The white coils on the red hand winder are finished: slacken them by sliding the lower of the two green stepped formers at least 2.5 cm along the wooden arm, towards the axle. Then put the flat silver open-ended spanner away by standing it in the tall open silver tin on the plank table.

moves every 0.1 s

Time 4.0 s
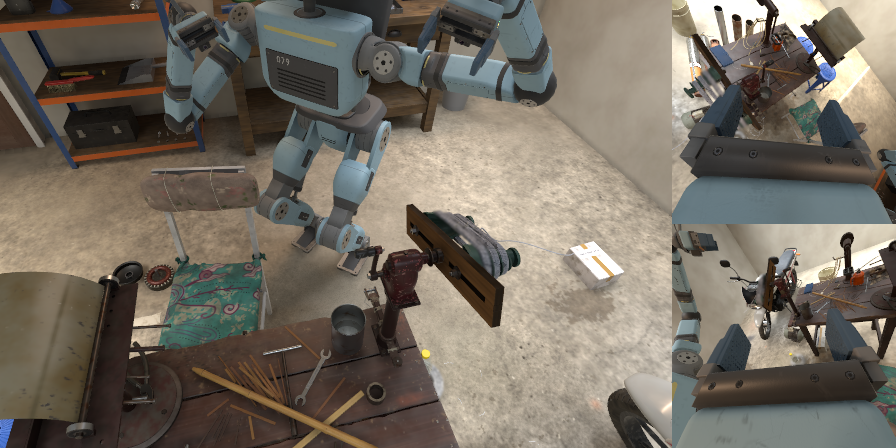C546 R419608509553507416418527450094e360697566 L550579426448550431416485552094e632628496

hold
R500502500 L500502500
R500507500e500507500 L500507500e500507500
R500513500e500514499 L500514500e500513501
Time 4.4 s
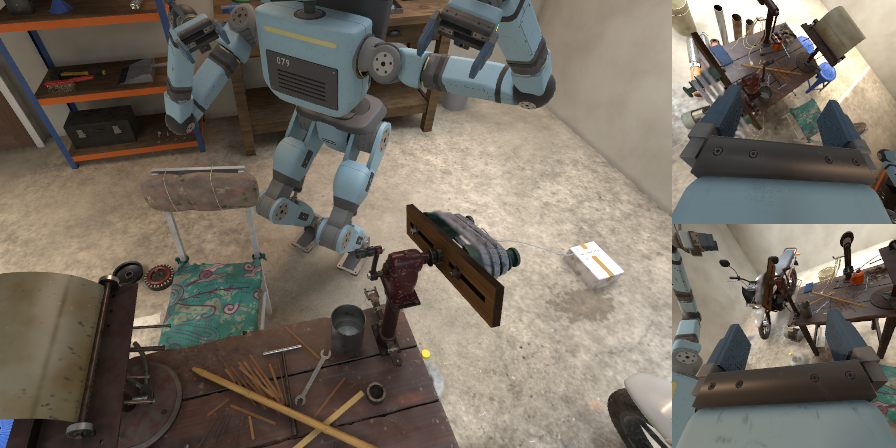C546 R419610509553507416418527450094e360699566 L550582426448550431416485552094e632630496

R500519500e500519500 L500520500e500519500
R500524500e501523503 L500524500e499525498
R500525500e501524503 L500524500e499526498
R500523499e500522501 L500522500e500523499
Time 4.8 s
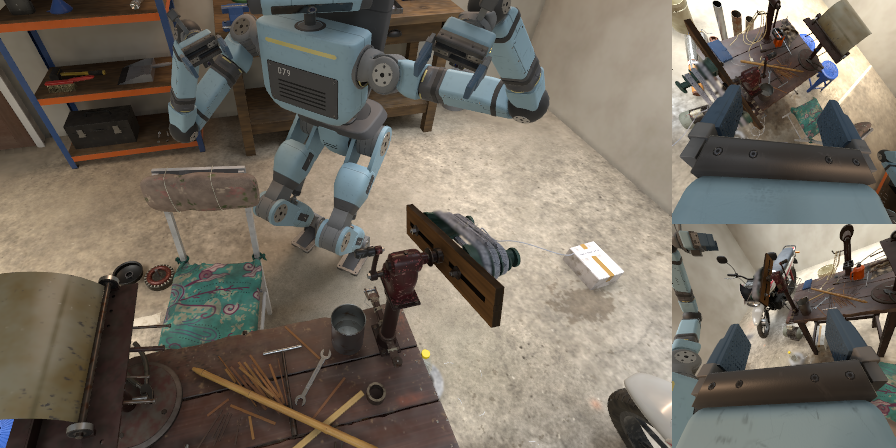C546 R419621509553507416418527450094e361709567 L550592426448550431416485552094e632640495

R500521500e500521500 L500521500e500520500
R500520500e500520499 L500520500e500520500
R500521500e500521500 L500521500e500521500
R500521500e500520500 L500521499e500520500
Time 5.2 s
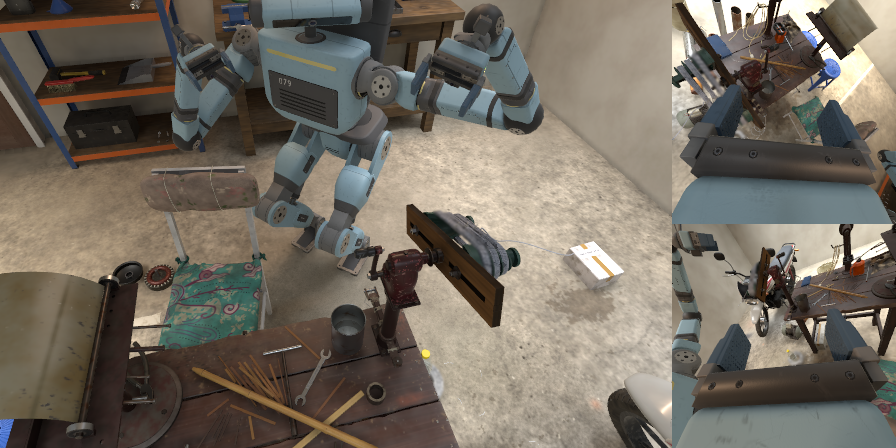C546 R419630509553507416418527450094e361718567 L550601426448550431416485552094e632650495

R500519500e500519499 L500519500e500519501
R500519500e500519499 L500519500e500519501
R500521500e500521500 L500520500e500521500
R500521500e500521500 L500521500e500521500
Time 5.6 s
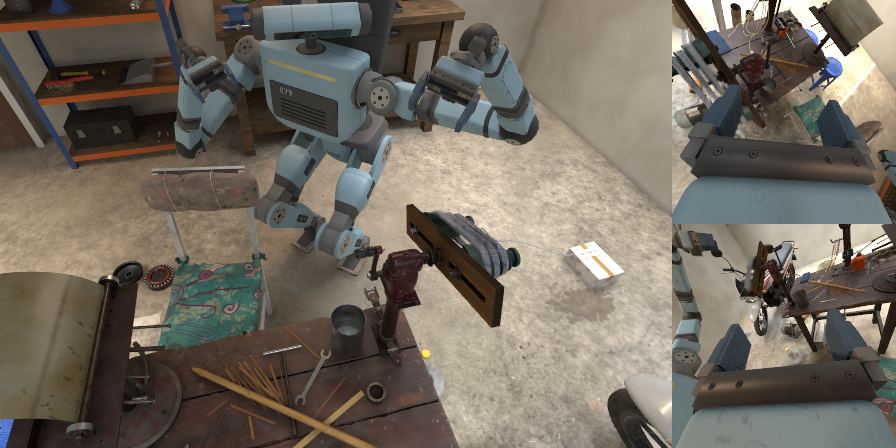C546 R419639509553507416418527450094e361727567 L550610426448550431416485552094e632659495

R500517500e499517498 L500518500e501517502
R500511500e499511495 L500511500e501509503
Le501504502
hold
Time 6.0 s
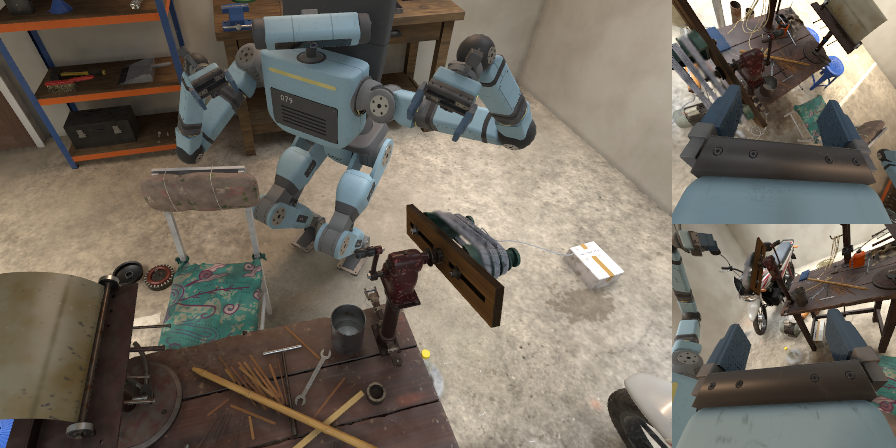C546 R419643509553507416418527450094e360732566 L550614426448550431416485552094e632663496

hold
hold
L500501500
L499503501499500500466
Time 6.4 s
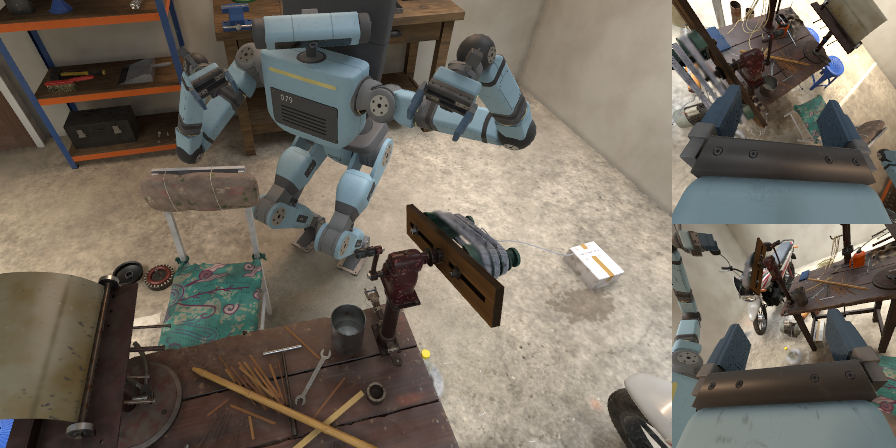C546 R419643509553507416418527450094e360732566 L550614426448550431416485552094e632663496

L492512505495502501500
L484523509491505501500
L478534512487507501500
L474539516484507502500
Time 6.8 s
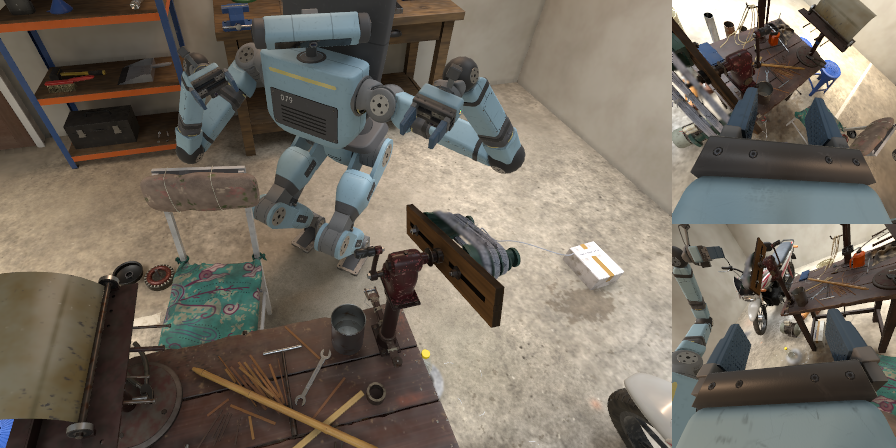C546 R419643509553507416418527450094e360732566 L542626431441537428421492561060e629681491

L472541518483508503500
L471541518483509503500
L471542518483508502500
L471542517483508502500
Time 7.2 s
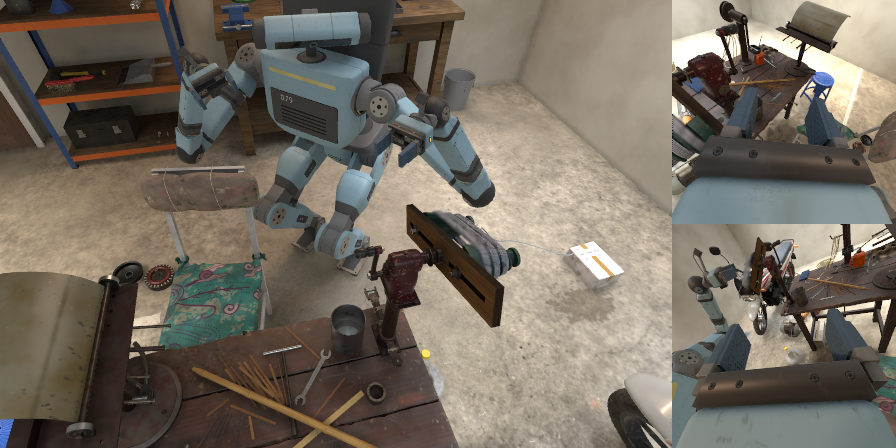C546 R419643509553507416418527450094e360732566 L530644439431515429429507570060e617715489

L469541514485508502500
L466541509487507502500
L463540502489506502500
L461538494492504502500
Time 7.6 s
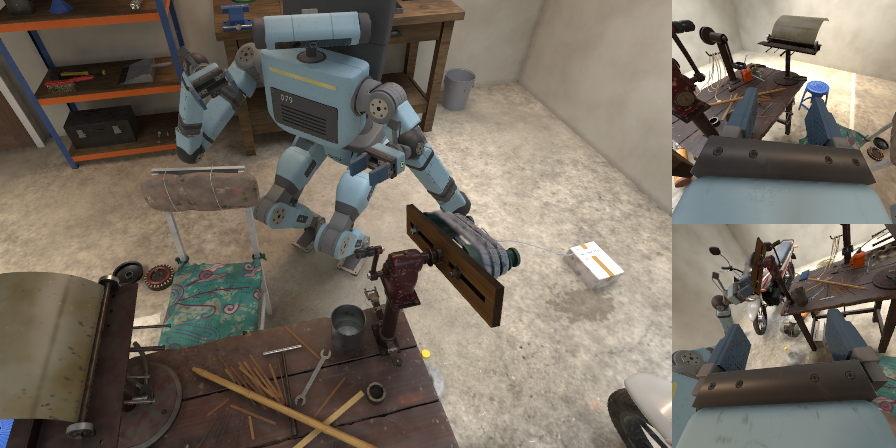C546 R419643509553507416418527450094e360732566 L517659442425501434435517574060e605739499

L461533485497502502500
L460528477501501501500
L461523468505499501500
L463518462508498501500
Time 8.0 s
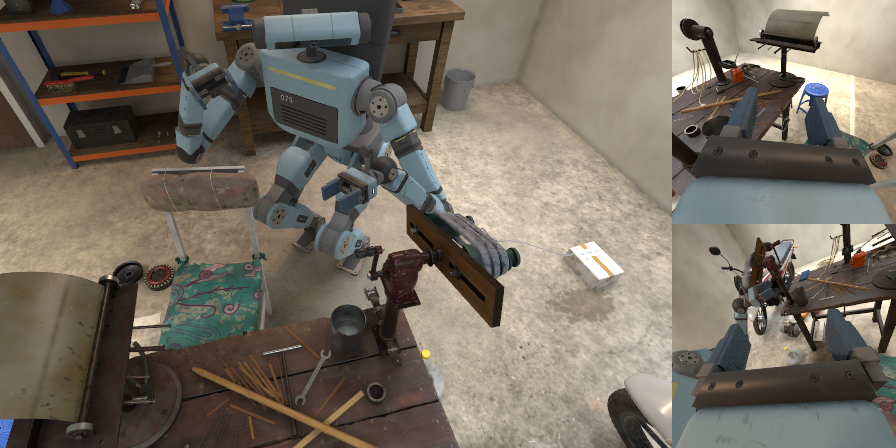C546 R419643509553507416418527450094e360732566 L497673431425499434435515575060e592747496

L466513458511497500500
L469510455513495499500
L471511453514494498500
L474513452515494498500
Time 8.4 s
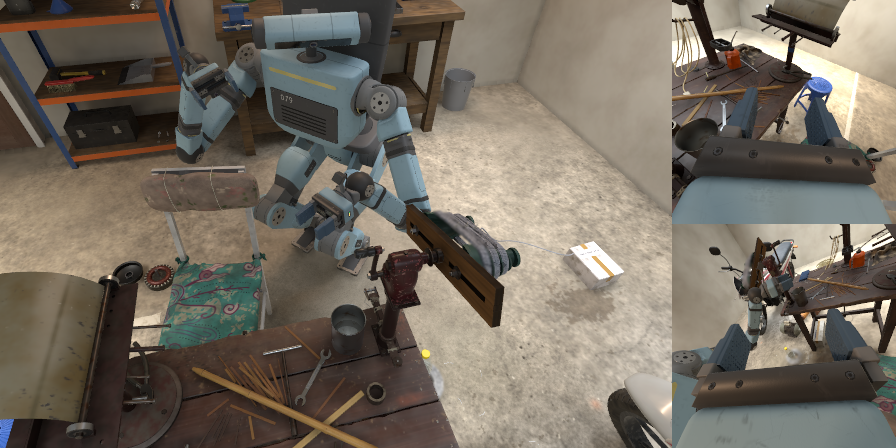C546 R419643509553507416418527450094e360732566 L482678412429513431430502572060e574746483

L478516451515494497500
L482519450516494495500
L488523450516493493500
L493526452516493491500
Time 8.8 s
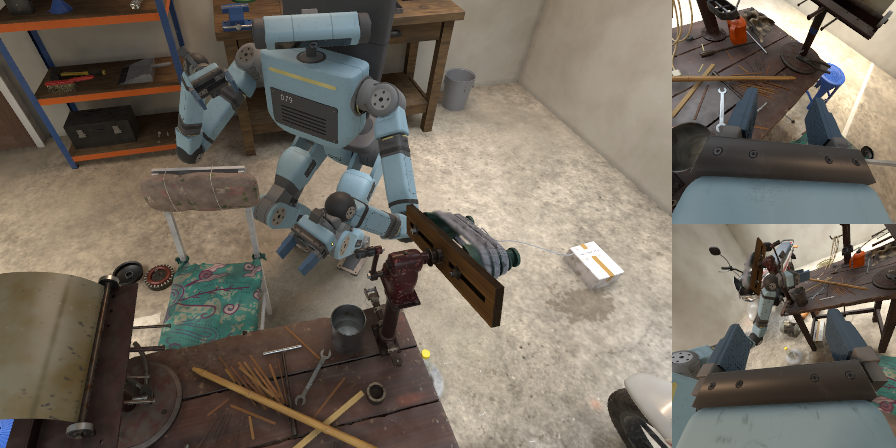C546 R419643509553507416418527450094e360732566 L475686393436532430425494566060e560740473

L498529454516493490500
L504530456516493490500
L509531459516494489500
L512532461515494488500
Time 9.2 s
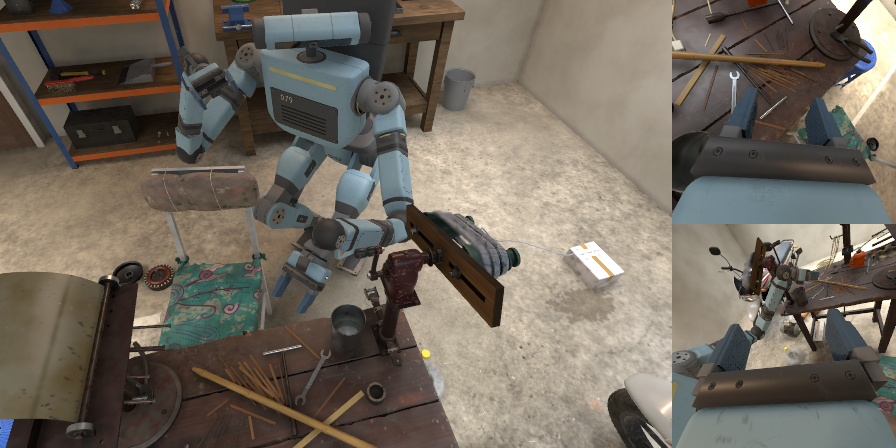C546 R419643509553507416418527450094e360732566 L474701373451560436418493556060e553731465

L513532463515494488500
L513531464515494488500
L512528468513495489500
L511523472511495491500e490472486
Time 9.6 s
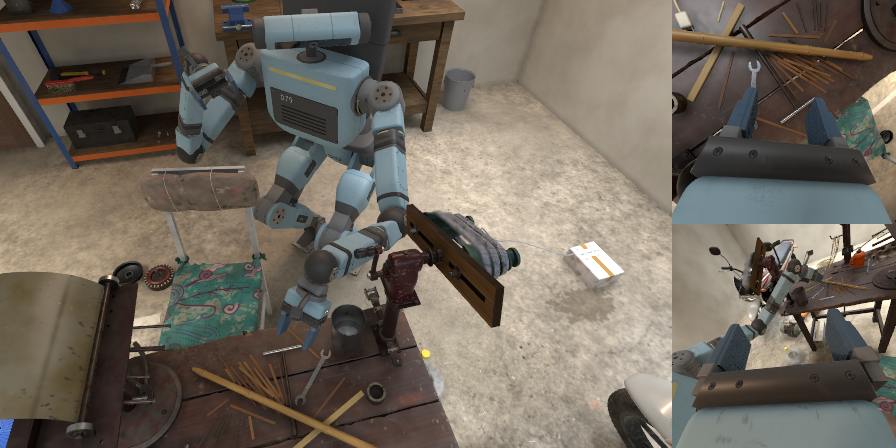C546 R419643509553507416418527450094e360732566 L478714358468578447413498550060e546721458

L511517478509496493500e494475488
L510512484506497495500
L506506492503498497500
L503501497
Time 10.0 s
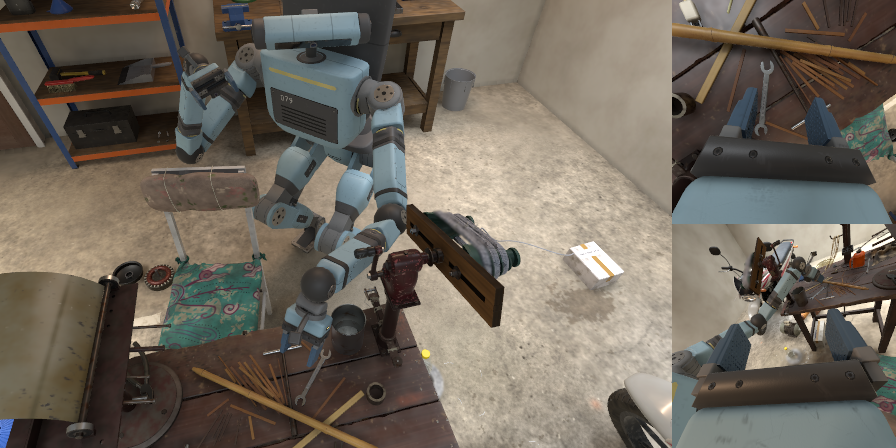C546 R419643509553507416418527450094e360732566 L480719353475584452411500546060e543713455

hold
hold
hold
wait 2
L504507498504500498468
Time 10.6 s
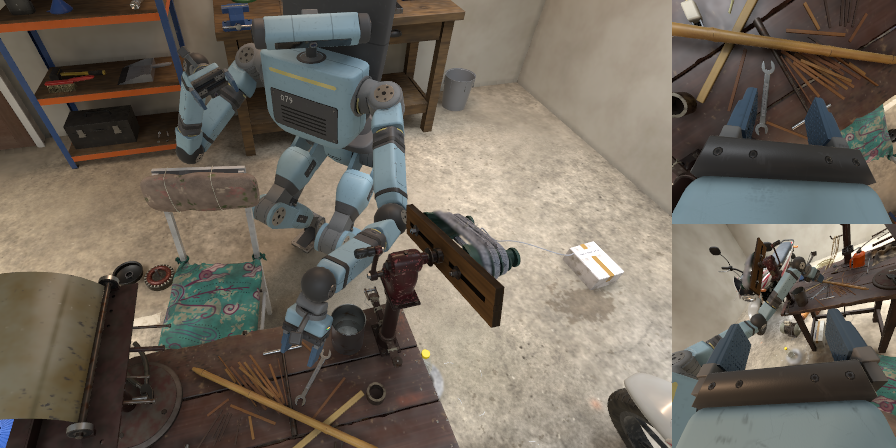C546 R419643509553507416418527450094e360732566 L481719352475584452411500546060e543713455

L508515495508499496500
L511520494512499495500
L512524494513499494500
L511527497512499494500e490481494
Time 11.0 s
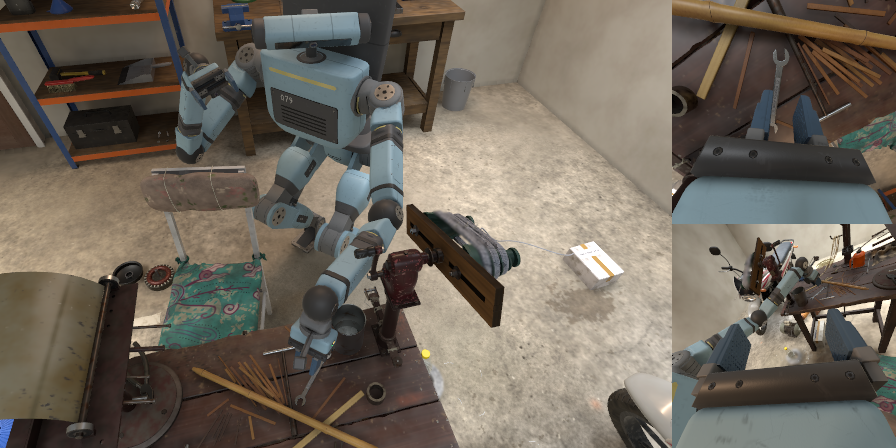C546 R419643509553507416418527450094e360732566 L485729350483593467411500545028e538707453

L510529500510499495500
L508527503507500496500
L504525505504500498500
L502520504502500499500
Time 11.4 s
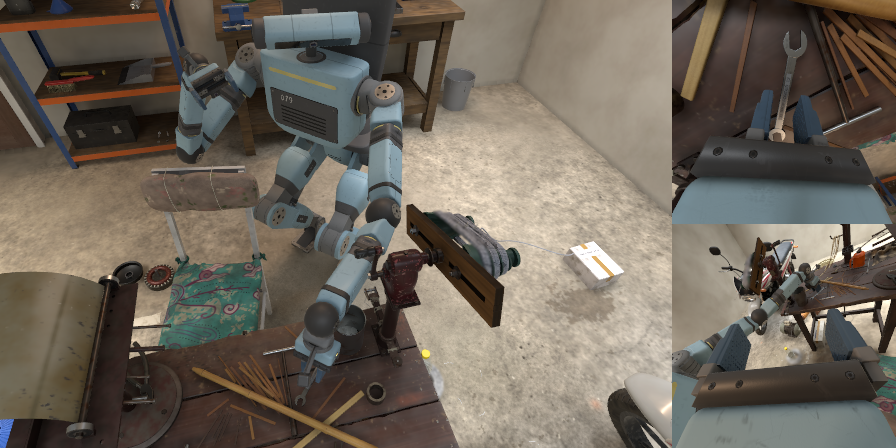C546 R419643509553507416418527450094e360732566 L488739351488596476410500545028e536705452

L502515503
L500512502501500500500
L500511500
hold
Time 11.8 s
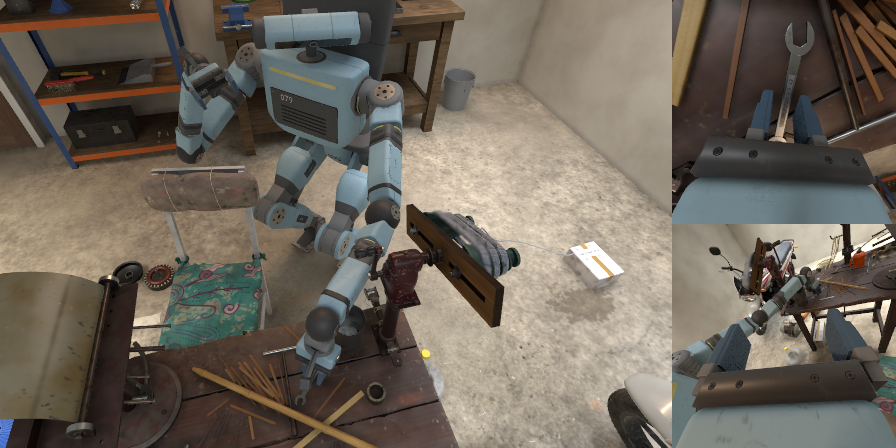C546 R419643509553507416418527450094e360732566 L489745352488597477410500545028e536707453

L500503500
hold
L500503500500500500472
hold
hold
